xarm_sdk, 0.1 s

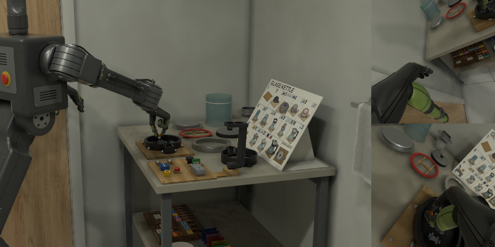R 605 -87 45, 0 2 -100, 87 -49 -1, 1, tips 15 36 124, 16 58 125, 7 45 63, -10 43 56, -22 42 51. L 445 288 118, -2 2 -100, -97 22 2, 96, tips 15 12 123, 21 -106 124, 4 -106 125, -13 -107 122, -28 -104 102. Base. Camera -1010 -1511 623, 76 60 -24, 62 -78 0
right.set_servo_cartesian([604.9, -86.8, 45.0, -179.5, -1.3, 60.5])
right.set_gripper_position(5)
right.move_thumb(15.4, 35.8, 123.9)
right.move_index(16.1, 57.7, 125.1)
right.move_middle(6.6, 44.9, 62.9)
right.move_ring(-10.1, 42.5, 55.9)
right.move_little(-21.9, 41.7, 51.2)
left.set_servo_cartesian([445.1, 288.5, 117.5, 178.9, 0.8, -103.0])
left.set_gripper_position(850)
left.move_thumb(15.1, 12.0, 123.1)
left.move_index(21.1, -105.7, 124.2)
left.move_middle(4.0, -106.2, 125.3)
left.move_ring(-12.5, -106.9, 121.6)
left.move_little(-28.2, -104.4, 102.2)
base.move(0.0, 0.0, 0.0)

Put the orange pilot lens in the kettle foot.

right.set_servo_cartesian([605.4, -87.3, 43.3, -179.5, -1.2, 60.5])
right.set_gripper_position(0)
right.move_thumb(16.9, 45.8, 120.8)
right.move_index(17.6, 48.3, 121.7)
right.move_middle(6.6, 45.1, 63.3)
right.move_ring(-10.6, 42.1, 56.2)
right.move_little(-21.2, 40.8, 51.8)
left.set_servo_cartesian([445.0, 288.4, 117.6, 178.9, 0.9, -103.0])
left.move_thumb(15.0, 12.0, 123.1)
left.move_ring(-12.6, -106.9, 121.5)
base.move(0.0, -0.1, 0.0)
